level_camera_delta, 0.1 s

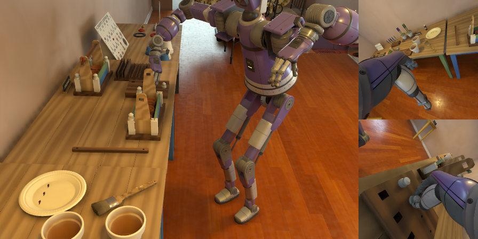R -134 805 1685, -29 95 -10, 30 -1 -95, 14, tips 16 35 125, 22 65 126, 3 63 124, -13 74 122. L 356 471 1036, 0 100 0, 83 0 55, 96, tips 15 12 123, 21 -106 124, 4 -106 125, -13 -107 122. Base. Camera 1663, 1 53 85, 100 -1 0

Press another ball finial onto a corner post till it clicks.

R500501500500500500487t501516495i499493498m500493498r500500500 L500500500 B500500500
